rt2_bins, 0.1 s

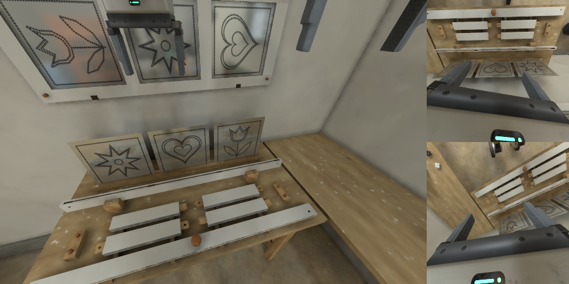R 358 -184 1360, 0 0 -100, 0 100 0, 110. L 483 132 1303, 0 0 -100, 0 100 0, 110. Base. Head 0 38. Camera 125 -1 1370, 79 0 -61, 0 -100 0

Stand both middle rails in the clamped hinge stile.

0 128 128 128 128 128 128 0 128 128 128 128 128 128 0 145 128 138 128 128
